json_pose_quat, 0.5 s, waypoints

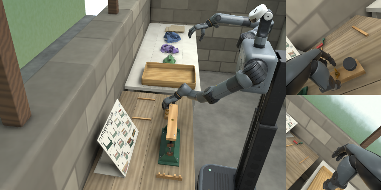R 426 -500 507, 27 6 -96, 94 21 28, 74, tips 17 1 124, 28 92 125, 6 92 125, -17 91 121. L 557 -112 54, 3 0 -100, -97 -24 -2, 27, tips 17 -16 123, 26 -76 125, 6 -43 74, -13 -40 67. Base. Camera 396 1559 1225, 18 -83 -53, -97 -22 2
{"right": {"position": [0.426, -0.500, 0.507], "rotation": [0.087, 0.620, 0.772, 0.111], "gripper": 0.074, "thumb": [0.017, 0.001, 0.124], "index": [0.028, 0.092, 0.125], "middle": [0.006, 0.092, 0.125], "ring": [-0.017, 0.091, 0.121]}, "left": {"position": [0.557, -0.112, 0.054], "rotation": [0.007, -0.789, 0.615, -0.011], "gripper": 0.027, "thumb": [0.017, -0.016, 0.123], "index": [0.026, -0.076, 0.125], "middle": [0.006, -0.043, 0.074], "ring": [-0.013, -0.040, 0.067]}, "base": [0.000, 0.000, 0.000]}

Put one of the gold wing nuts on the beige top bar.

{"right": {"index": [0.027, 0.091, 0.125], "middle": [0.006, 0.092, 0.124], "ring": [-0.016, 0.091, 0.121]}, "left": {"position": [0.558, -0.111, 0.053], "rotation": [0.006, -0.789, 0.615, -0.011]}}
